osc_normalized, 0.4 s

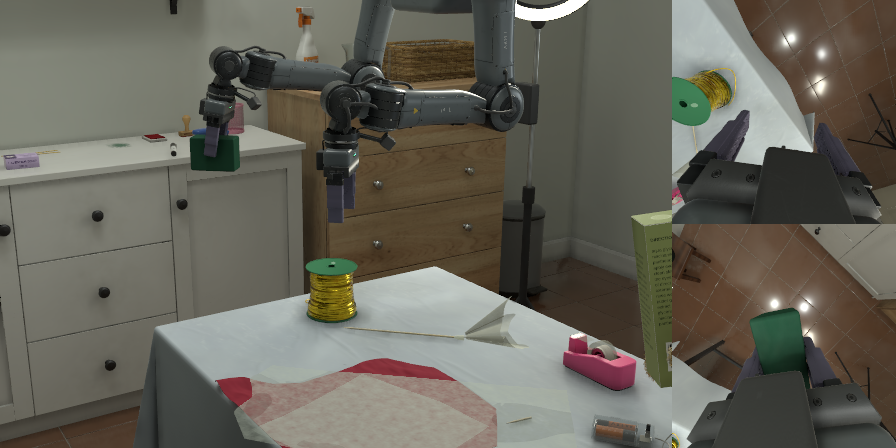R 482 -260 926, 16 -9 -98, -49 -87 0, 54. L 345 268 895, 0 0 -100, -53 -85 0, 94. Base. Camera 890 1790 1333, -32 -91 -28, -94 33 -1

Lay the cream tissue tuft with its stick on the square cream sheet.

[0.001, -0.007, -0.002, 0.000, 0.000, 0.000, -0.08, 0.000, 0.000, 0.000, 0.000, 0.000, 0.000, -1.00, -0.157, 0.723, 0.007]
